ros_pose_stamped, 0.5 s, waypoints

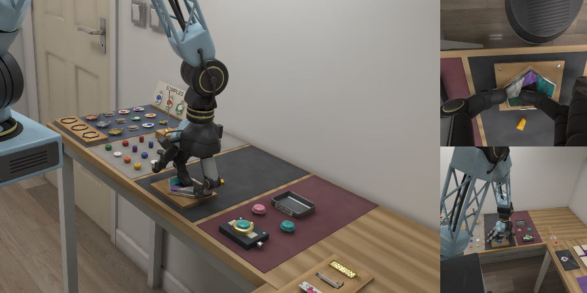R 375 -329 25, 0 3 -100, 23 97 3, 19, tips 0 -23 158, 30 116 164, 0 19 161, -30 116 165. Base. Camera -342 -931 539, 74 55 -39, 63 -77 9
pose: {position: {x: 0.3752, y: -0.3293, z: 0.0246}, orientation: {x: -0.116, y: -0.993, z: -0.013, w: 0.001}}
gripper: {position: 0.0187}
thumb: {thumb_x: 0.0000, thumb_y: -0.0231, thumb_z: 0.1580}
index: {index_x: 0.0303, index_y: 0.1162, index_z: 0.1643}
middle: {middle_x: 0.0000, middle_y: 0.0189, middle_z: 0.1607}
ring: {ring_x: -0.0303, ring_y: 0.1157, ring_z: 0.1647}
base: {forward: 0.0000, left: 0.0000, turn_left: 0.000}

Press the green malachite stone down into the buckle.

pose: {position: {x: 0.3752, y: -0.3294, z: 0.0242}, orientation: {x: -0.117, y: -0.993, z: -0.014, w: -0.004}}
gripper: {position: 0.0203}
thumb: {thumb_x: 0.0000, thumb_y: -0.0242, thumb_z: 0.1581}
index: {index_x: 0.0303, index_y: 0.1171, index_z: 0.1639}
middle: {middle_x: 0.0000, middle_y: 0.0199, middle_z: 0.1607}
ring: {ring_x: -0.0303, ring_y: 0.1158, ring_z: 0.1641}
base: {forward: -0.0002, left: 0.0000, turn_left: -0.001}
